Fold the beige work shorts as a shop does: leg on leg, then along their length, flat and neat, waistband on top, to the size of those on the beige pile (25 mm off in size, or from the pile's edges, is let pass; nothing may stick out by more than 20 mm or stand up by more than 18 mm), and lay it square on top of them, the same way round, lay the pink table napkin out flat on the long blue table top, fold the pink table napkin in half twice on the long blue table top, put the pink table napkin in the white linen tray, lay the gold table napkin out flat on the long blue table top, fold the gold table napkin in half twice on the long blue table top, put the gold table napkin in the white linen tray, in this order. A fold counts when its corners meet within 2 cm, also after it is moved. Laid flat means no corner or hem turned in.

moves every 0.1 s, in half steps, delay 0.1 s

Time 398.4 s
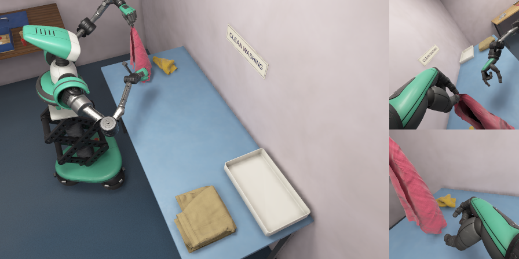C551 R413827639469569565584487553029t515517624i515577625m506544574r490540566l479539560e386816514 L401769689526593474435537566000t514459623i517446625m507455563r490457556l478459551e316792723

R480510525506510502500
R476512532508512501500t500505500i500495500m500500499r500501499l500500499
R472512536508512501500t500501500i500498500m501500500l501500500
R472514538508514501500t500504500i500497500m500500499l501500500
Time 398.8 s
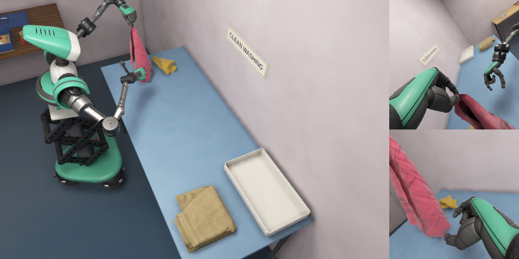C551 R409829645473566570587486547027t515518624i515576625m506544574r490540566l479539559e387820517 L401769689526593474435537566000t514459623i517446625m507455563r490457556l478459551e316792723

R472514538510514501500t500499500m500500501l500500501
R472514538510514501500i500501500e504540538
R470514538510514501500t500501500i500499500e503542542
R472514538508514501500t500501500i500500501r500500501e501546546
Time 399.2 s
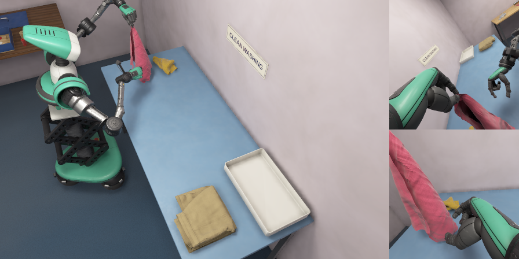C551 R403832654480560577592484536025t515519624i515574625m506543574r490541566l479539560e389828524 L401769689526593474435537566000t514459623i517446625m507455563r490457556l478459551e316792723

R472514538508514501500t501500500i500500501e497548548
R471514540508514501500t500501500i500499500e493548551
R470514538510514501500e487548551
R474512534508514501500e487542547
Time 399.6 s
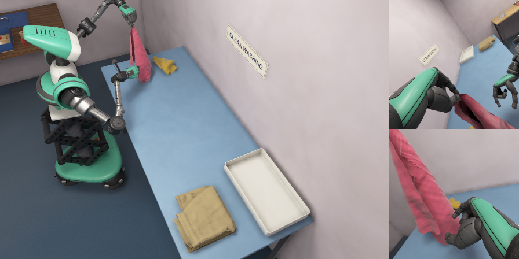C551 R398835661486556582595484527024t515520624i515574626m506543575r490541566l479539560e388838534 L401769689526593474435537566000t514459623i517446625m507455563r490457556l478459551e316792723

R478510529508512501500
R483508523506508502500
R489508515504506502500
R494504506
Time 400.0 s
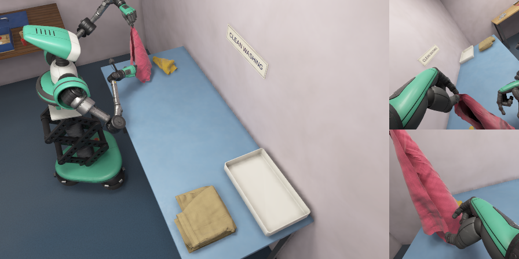C551 R394837668493551586597484517022t515521624i515573626m506543575r490541566l479539560e385846543 L401769689526593474435537566000t514459623i517446625m507455563r490457556l478459551e316792723

R496500502
hold
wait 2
R500502504
R501504508
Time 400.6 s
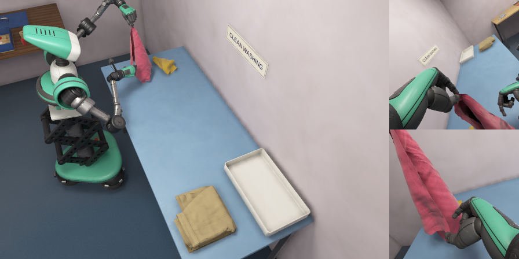C551 R393837669494550586597484516022t515521624i515573626m506543575r490541566l479539560e385847544 L401769689526593474435537566000t514459623i517446625m507455563r490457556l478459551e316792723

R501508512
R499510514
R499512518
R499514520
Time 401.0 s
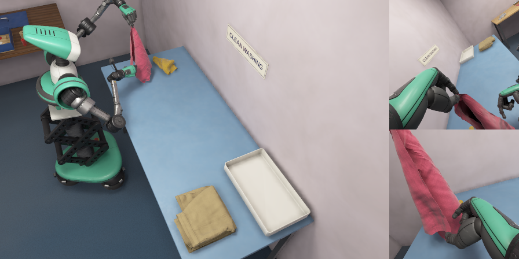C551 R393839671494550586597484516022t515521624i515573626m506543575r490541566l479539560e384848546 L401769689526593474435537566000t514459623i517446625m507455563r490457556l478459551e316792723

R501516520500500498500
R501516522
R501516522
R499514522
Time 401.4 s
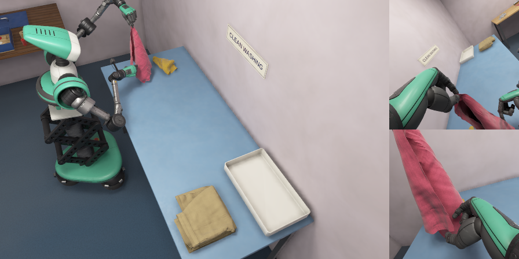C551 R394842676494551586597483517022t515521624i515573626m506543575r490541566l479539560e383850550 L401769689526593474435537566000t514459623i517446625m507455563r490457556l478459551e316792723

R501514518e501500516
R501510516
R501508512
R501506508
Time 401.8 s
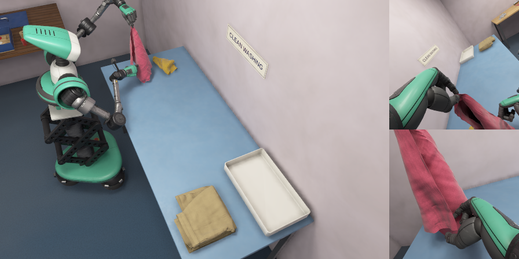C551 R394845680494551586597483517022t515521624i515573626m506543575r490541566l479539560e383850553 L401769689526593474435537566000t514459623i517446625m507455563r490457556l478459551e316792723

hold
hold
R498498500
hold
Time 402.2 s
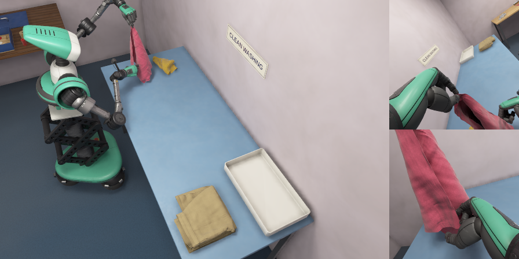C551 R394846681494551586597483517022t515521624i515573626m506543575r490541566l479539560e383851554 L401769689526593474435537566000t514459623i517446625m507455563r490457556l478459551e316792723

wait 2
Rt500501500i500498500
Rt500502500i500497500l500500499
Rt501509498i501490498m500500498r500500498l500500498
Rt500502500i500498500m500500499r500499500l501500500
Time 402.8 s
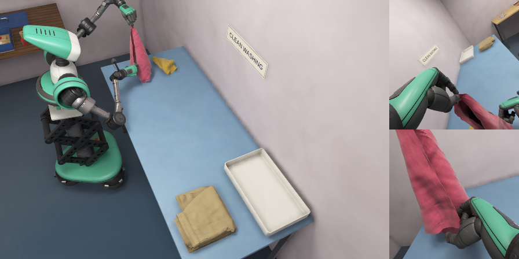C551 R394846681494551586597483517021t515522624i515571626m506543575r490541566l478539560e383851554 L401769689526593474435537566000t514459623i517446625m507455563r490457556l478459551e316792723

R500500500t500506499i500493499m500500499r500500499l501500500
Rt499497501i499502501m500500501r500500501
Rt500499500i500499500
Rt500509498i501491497m500500499r500500499l500500499
Rt500503500i500498500m500500501r499500500l500500501
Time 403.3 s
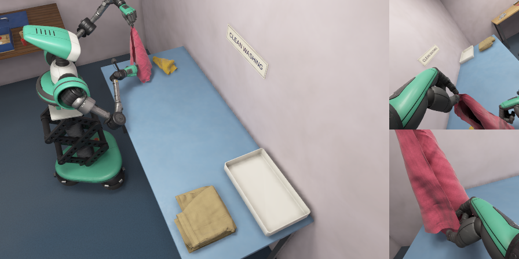C551 R394846681494551586597483517015t515526624i515567625m506543574r490540566l479539559e383851554 L401769689526593474435537566000t514459623i517446625m507455563r490457556l478459551e316792723

Rt500502501i500499501m500500501r500500501
Rt500499501i500502501m500500501r500500501l500500501
Rt501510498i501490497m500500498r500500498l500500498
Rt500502500i500498500m500501500r500500499l500500499
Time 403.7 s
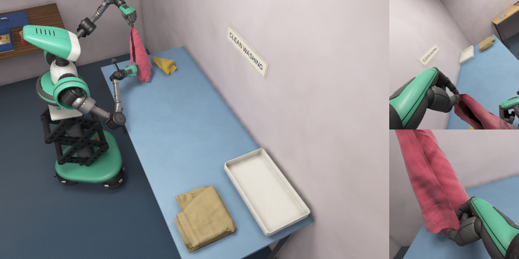C551 R394846681494551586597483517009t515529624i516563625m506543574r490540567l479539560e383851554 L401769689526593474435537566000t514459623i517446625m507455563r490457556l478459551e316792723

Rt500502500i500499500
Rt501507498i501494498m500500499r500500499l500500499
Rt500500501i500501501m500500501r500500501l500500501
Rt500504499i500496499m500500499r500500499l501500500
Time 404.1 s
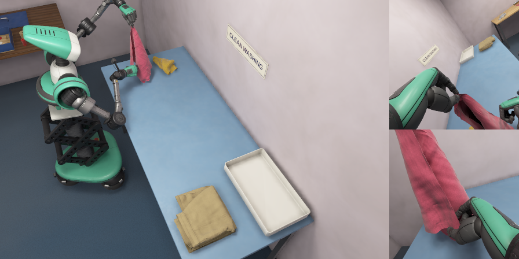C551 R394846681494551586597483517001t516535623i516558624m507544574r490540565l478539559e383851554 L401769689526593474435537566000t514459623i517446625m507455563r490457556l478459551e316792723

Rt499495502i499506502m500500501r500500501l501500501
Rt500501500i499500500
Rt499497501i499504501
Rt500501500i500500501
